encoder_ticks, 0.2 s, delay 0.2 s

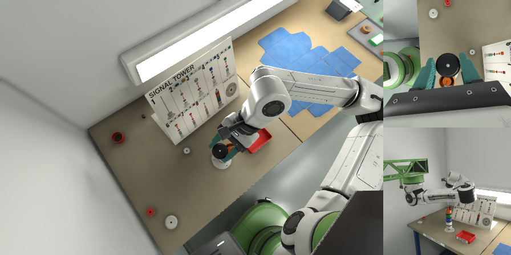R joints 86 96 -79 126 -57 75 -50, 622 -23 289, 1 50 -87, 100 -2 0, 49. Torso joints 358. Base. Camera 602 138 860, 22 -25 -94, -70 -72 2
3030,3137,1144,3486,1405,2901,1481,49,358,0,0,2048

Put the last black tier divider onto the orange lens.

3119,3112,1172,3464,1430,2985,1397,44,358,0,0,2048
